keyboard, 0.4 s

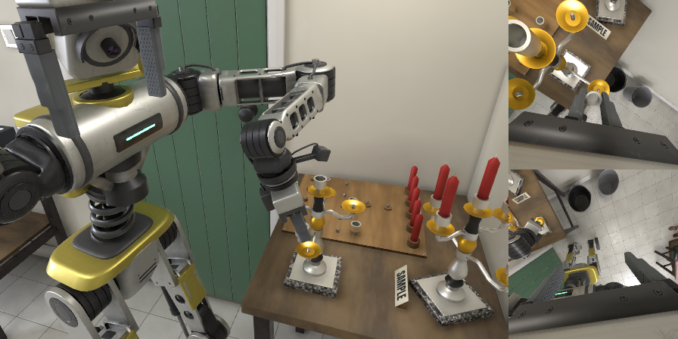R -143 116 349, 0 100 0, -46 0 -89, 110. L 78 445 543, 34 94 2, 7 0 -100, 26. Base. Camera 648, -2 50 87, 100 3 0

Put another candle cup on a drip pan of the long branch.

L> d12 f8 s9 x6
